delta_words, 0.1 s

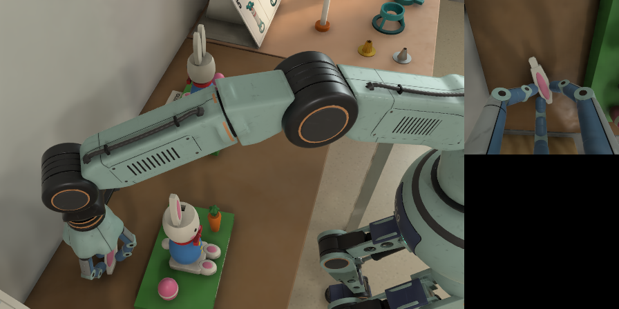R -229 781 370, -2 100 0, 71 1 -71, 20, tips 0 -15 145, 20 11 147, -14 6 144. Base. Camera 807, 0 79 61, 100 0 0

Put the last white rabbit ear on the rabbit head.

R right 3 up 30 away 7 tipnear 4 cw 6 tipleft 5 close 15t500505497i485491493m508502497 B500500500
